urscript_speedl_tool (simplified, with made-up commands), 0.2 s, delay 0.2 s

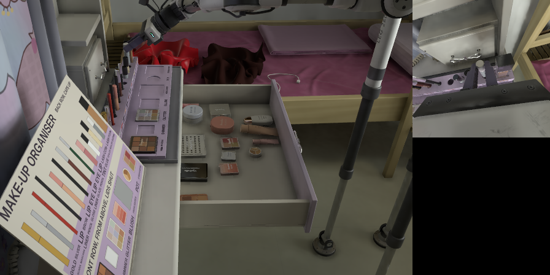R -247 558 1290, -81 58 -3, -4 0 100, 16. Base. Camera 804, 1 58 81, 100 -2 0

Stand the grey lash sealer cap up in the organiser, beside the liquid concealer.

speedl(in_tool([-0.037, 0.002, 0.026, 0.03, 0.00, 0.04]), a=5)
rq_move(228)
set_base([0.000, 0.000, 0.00])
